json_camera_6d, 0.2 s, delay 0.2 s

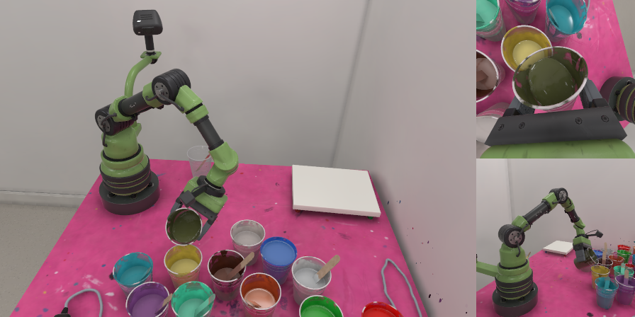R -119 154 810, -52 82 23, -83 -55 6, 70. Camera 728, 2 -81 -58
{"arm": {"position": [-0.119, 0.154, 0.810], "rotation": [-0.177, 0.156, -0.972, -0.835, -0.547, 0.064], "gripper": 0.070}}

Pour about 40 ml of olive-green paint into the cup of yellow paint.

{"arm": {"position": [-0.118, 0.151, 0.805], "rotation": [-0.187, 0.363, -0.913, -0.840, -0.541, -0.043], "gripper": 0.061}}
